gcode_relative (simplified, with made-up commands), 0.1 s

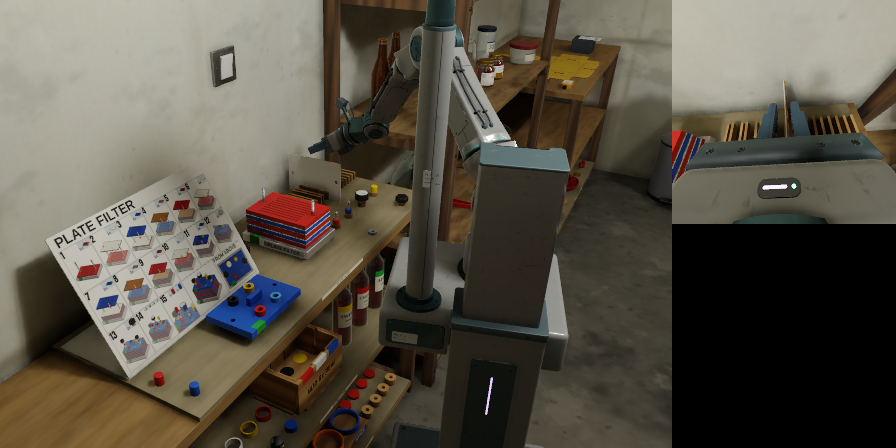R 534 524 166, 25 83 -49, 96 -28 0, 18. Base. Camera -1087 77 833, 85 20 -48, 23 -97 0

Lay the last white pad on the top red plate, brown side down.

G91 G1 X0.5 Y1.6 Z-4.3
